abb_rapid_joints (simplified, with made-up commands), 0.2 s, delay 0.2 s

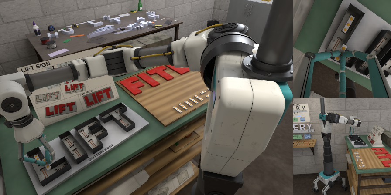R joints 73 13 -73 67 -111 95 -6, 587 38 937, -1 0 -100, -55 -84 1, 4, tips 0 -12 199, 5 5 197, -5 5 198. Torso joints 435. Base. Camera 98 352 1549, 23 -76 -60, -96 -27 -3
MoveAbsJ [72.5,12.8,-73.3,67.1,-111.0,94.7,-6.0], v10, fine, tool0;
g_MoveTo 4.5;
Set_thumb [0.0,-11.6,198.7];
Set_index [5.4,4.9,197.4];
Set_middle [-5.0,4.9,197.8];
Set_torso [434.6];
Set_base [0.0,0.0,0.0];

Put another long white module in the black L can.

MoveAbsJ [72.4,10.8,-73.7,63.6,-111.8,93.2,-7.1], v80, fine, tool0;
g_MoveTo 0.0;
Set_thumb [0.0,-5.1,196.8];
Set_index [0.6,0.3,195.3];
Set_middle [-0.3,0.2,195.7];
Set_base [0.1,-0.1,0.0];
